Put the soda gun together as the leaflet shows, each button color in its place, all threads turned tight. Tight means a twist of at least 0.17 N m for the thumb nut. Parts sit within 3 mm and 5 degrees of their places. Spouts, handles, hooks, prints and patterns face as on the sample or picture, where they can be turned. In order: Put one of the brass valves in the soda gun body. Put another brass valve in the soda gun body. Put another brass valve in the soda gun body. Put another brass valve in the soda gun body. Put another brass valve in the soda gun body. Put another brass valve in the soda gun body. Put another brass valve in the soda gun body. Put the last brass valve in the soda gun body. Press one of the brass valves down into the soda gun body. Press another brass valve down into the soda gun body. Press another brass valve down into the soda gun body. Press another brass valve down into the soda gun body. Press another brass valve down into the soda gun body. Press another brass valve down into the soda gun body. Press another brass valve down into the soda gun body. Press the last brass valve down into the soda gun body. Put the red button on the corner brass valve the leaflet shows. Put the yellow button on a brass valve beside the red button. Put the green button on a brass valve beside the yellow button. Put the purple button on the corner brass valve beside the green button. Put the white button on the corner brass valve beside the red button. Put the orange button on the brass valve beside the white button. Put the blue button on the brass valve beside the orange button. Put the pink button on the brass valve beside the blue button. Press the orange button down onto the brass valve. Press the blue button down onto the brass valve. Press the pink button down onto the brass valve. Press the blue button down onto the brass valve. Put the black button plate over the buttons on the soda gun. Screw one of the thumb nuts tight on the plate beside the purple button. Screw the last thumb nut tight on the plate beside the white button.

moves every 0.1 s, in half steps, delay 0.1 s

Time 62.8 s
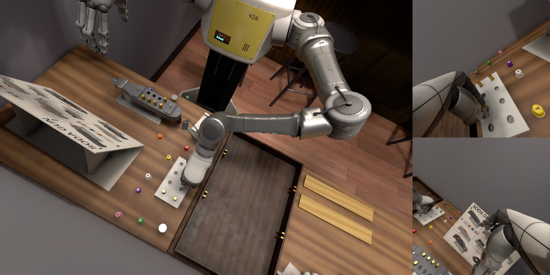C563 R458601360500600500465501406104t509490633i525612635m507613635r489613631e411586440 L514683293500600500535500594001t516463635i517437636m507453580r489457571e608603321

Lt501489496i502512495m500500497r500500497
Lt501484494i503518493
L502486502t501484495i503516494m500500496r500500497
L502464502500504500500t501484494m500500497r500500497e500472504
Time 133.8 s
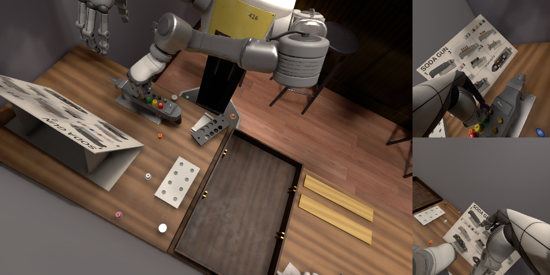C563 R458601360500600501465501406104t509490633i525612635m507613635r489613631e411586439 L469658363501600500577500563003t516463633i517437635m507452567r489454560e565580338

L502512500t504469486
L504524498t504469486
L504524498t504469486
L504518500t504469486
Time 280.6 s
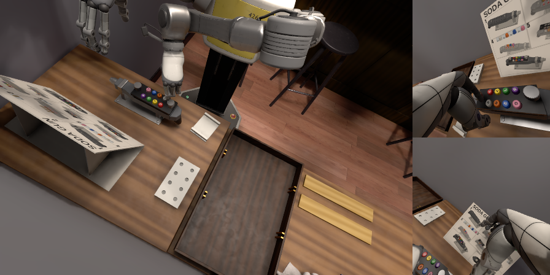C563 R458600360500600500465500406104t509490633i525612635m507613635r489613631e411586439 L491660365500600500487500599019t514475634i516427635m507453580r489457571e556576346

Li500496501
L508498503i500496500
L518498506i500496500
L528498503
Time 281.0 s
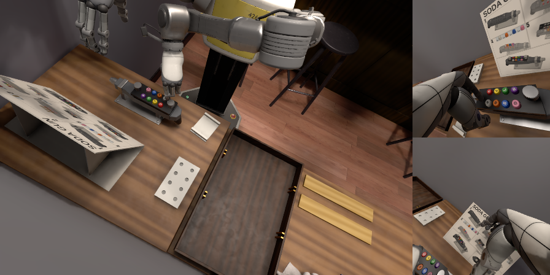C563 R457601360500600500465501406104t509490633i525612635m507613635r489613631e411586439 L491660366500600500487500599020t514475634i517425636m507453580r489457571e556576346

L539500496
L536500479i498494500
L524500462
L508500461i499492501
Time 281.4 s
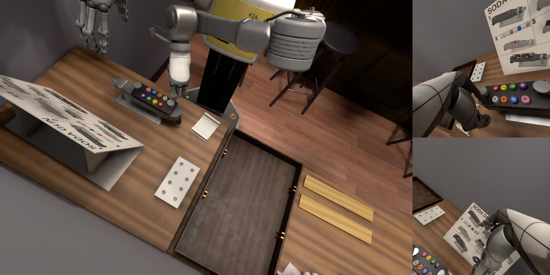C563 R458600360500600500465500406104t509490633i525612635m507613635r489613631e411586439 L497660365500600500487500599019t514475634i517427635m507453580r489457571e560575343

L496500476
L493498491i500499500
Li500503500
L502498502i500504500
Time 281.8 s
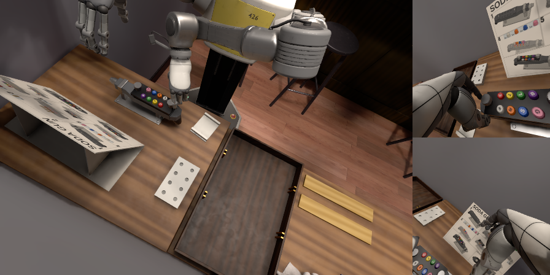C563 R457601360500600501465501406104t509490633i525612635m507613635r489613631e411586439 L497660359500600500487500599023t514475634i516419636m507453580r489457571e563576341

hold
Li501505500
L498498500i501505499
L488500497
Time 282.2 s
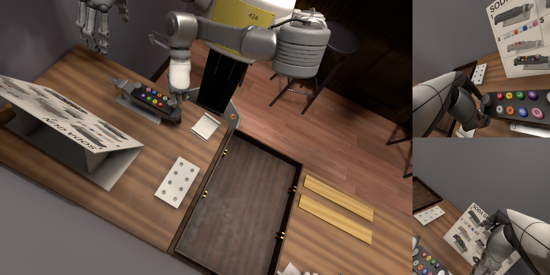C563 R458601360500600501465501406104t509490633i525612635m507613635r489613631e411586439 L497660359500600500487500599022t514475634i516421636m507453580r489457571e563576341

L476500500i501505499
L465498505
L468498521i501507499
L482498539i501509499
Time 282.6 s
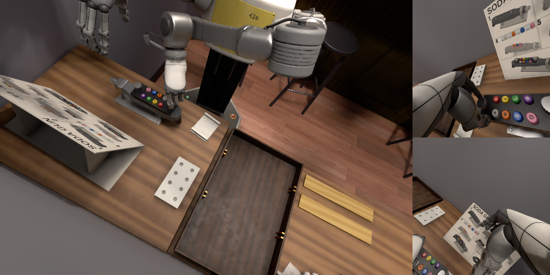C563 R458600360500600501465501406104t509490633i525612635m507613635r489613631e411586439 L492660358500600500487500599023t514475634i516419636m507453580r489457571e560577343

L498498544i501510499
L511500535i500513498
L516500524i500516498
Li499507499
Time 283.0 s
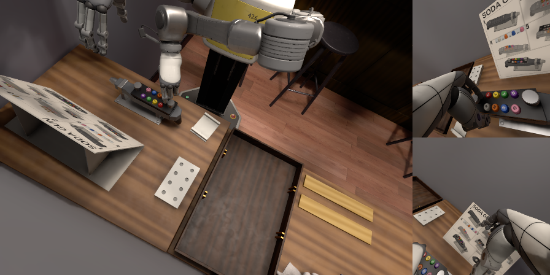C563 R457601360500600501465501406104t509490633i525612635m507613635r489613631e411586439 L489660365500600500488500599021t514476634i518424636m507453580r489457571e555577346

Li499497501
Li499494501
Li499494501
hold
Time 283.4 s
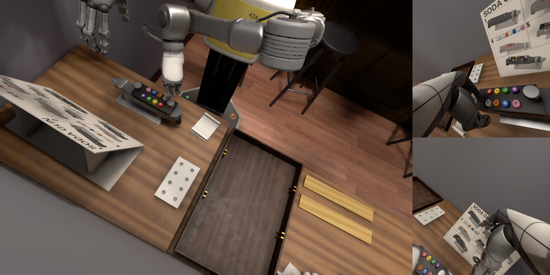C563 R458601360500600501465501406104t509490633i525612635m507613635r489613631e411586439 L491660366500600500487500599019t514475634i517427635m507453580r489457571e556577346

L506498503i500496500
L514498503
L522498504i499496500
L532498499
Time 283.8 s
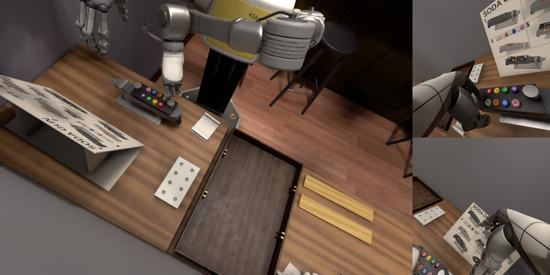C563 R457601360500600500465501406104t509490633i525612635m507613635r489613631e411586439 L491660366500600500487500599020t514475634i517426635m507453580r489457571e556576345

L539500490e525492486
L533500471i498494501
L518500458i499493501
L501500464i499493501
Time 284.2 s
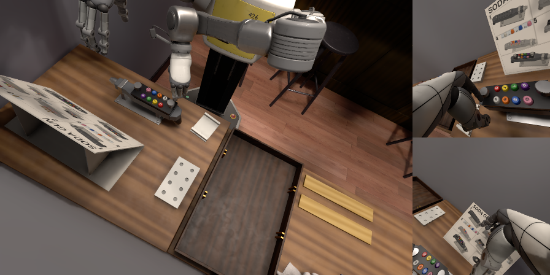C563 R458600360500600500465500406104t509490633i525612635m507613635r489613631e411586439 L497660364500600500487500599019t514475634i516426635m507453580r489457571e561575343

L492500483i500497500
Li500502500
Li501504500
hold
